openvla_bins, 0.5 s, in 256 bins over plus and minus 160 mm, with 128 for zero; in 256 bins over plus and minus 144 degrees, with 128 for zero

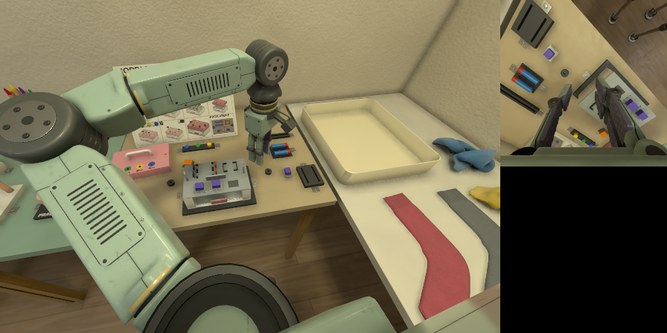R 32 -40 562, 1 67 74, -60 60 -53, 40. Base. Camera 546, 0 -66 -75

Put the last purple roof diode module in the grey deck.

198 140 188 128 108 106 85 128 128 128
